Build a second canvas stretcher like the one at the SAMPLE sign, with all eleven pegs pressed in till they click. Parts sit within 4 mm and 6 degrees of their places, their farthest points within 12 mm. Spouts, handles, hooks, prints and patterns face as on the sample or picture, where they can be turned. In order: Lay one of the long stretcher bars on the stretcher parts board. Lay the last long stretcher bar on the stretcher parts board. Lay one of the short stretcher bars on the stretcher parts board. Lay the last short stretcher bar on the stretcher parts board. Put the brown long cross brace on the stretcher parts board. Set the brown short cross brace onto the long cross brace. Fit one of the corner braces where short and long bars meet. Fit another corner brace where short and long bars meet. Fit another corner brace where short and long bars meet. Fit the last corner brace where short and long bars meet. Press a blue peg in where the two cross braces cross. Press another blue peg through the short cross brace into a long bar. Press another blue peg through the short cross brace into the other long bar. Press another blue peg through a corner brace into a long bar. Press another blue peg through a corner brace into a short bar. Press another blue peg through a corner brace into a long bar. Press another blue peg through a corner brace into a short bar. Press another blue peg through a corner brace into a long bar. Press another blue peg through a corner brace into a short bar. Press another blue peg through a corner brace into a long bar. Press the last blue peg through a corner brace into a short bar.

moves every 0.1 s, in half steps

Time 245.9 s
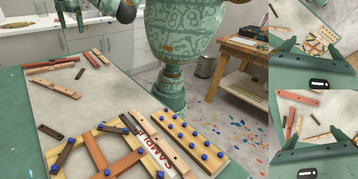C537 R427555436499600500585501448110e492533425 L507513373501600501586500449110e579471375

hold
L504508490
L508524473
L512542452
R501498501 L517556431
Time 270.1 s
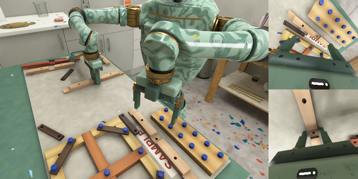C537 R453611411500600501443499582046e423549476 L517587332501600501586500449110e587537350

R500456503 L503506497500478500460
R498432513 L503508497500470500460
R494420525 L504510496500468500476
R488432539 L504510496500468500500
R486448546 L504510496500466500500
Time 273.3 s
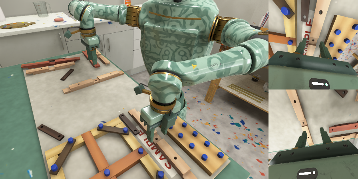C537 R449589423500600501443499582046e422540489 L520608327501600501584499555046e589540349

L500528500
L501524501499500501500
L501516501
hold
hold
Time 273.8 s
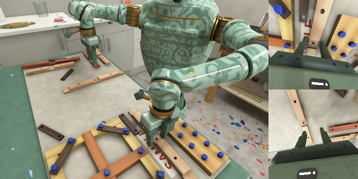C537 R449589423500600501443499582046e422540489 L521612327500600500584500555046e589543349

L500498503500500500460
L500498503500500500460
L500498500500500500465
hold
hold
L501498501
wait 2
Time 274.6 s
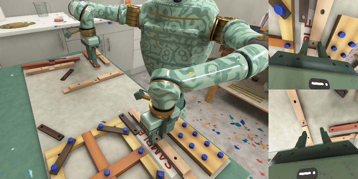C537 R449589423500600501443499582046e422540489 L520612327500600500584500555030e589543349

L501478501
L500456503500502500500
L494442508500508500500
L487440515500516500500
L480456525500526500500
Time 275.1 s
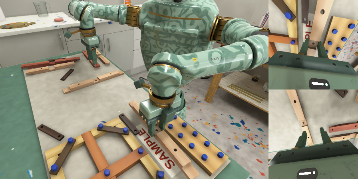C537 R449589423500600501443499582046e422540489 L519601328500600500587500549030e589538349

L472478532500532500500
L471492533500536500500
L471498533500536500500
L472500532500534500500
L472498532500534500500
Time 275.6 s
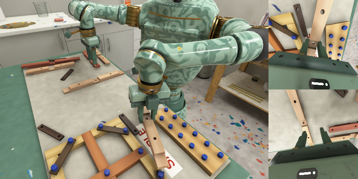C537 R449589423500600501443499582046e422540489 L511599337500600500598500518030e583538351

L471498533500534500500
L471498533500536500500
L472498532500536500500
L471498533500536500500
L471498533500534500500
